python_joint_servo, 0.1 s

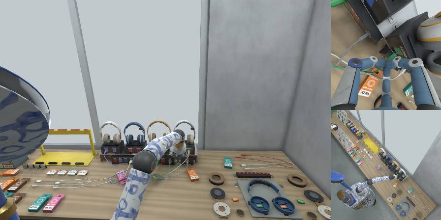R joints 25 36 0 66 15 48 30, 696 -242 109, 54 -3 -84, 39 -88 28, 1, tips 0 -10 134, 7 3 130, -7 6 135. Torso joints 326. Base. Camera -312 -239 784, 94 8 -33, 7 -100 -4
arm.servo_j([0.439, 0.633, 0.004, 1.157, 0.268, 0.833, 0.521])
arm.gripper.move(0.001)
arm.move_thumb(0.000, -0.010, 0.134)
arm.move_index(0.007, 0.003, 0.130)
arm.move_middle(-0.007, 0.006, 0.135)
torso.move(0.326)
base.move(0.000, 0.000, 0.000)

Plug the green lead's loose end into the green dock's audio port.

arm.servo_j([0.440, 0.648, 0.004, 1.142, 0.268, 0.835, 0.520])
arm.gripper.move(0.000)
arm.move_thumb(0.000, -0.005, 0.131)
arm.move_index(0.005, 0.003, 0.129)
arm.move_middle(0.000, 0.000, 0.129)
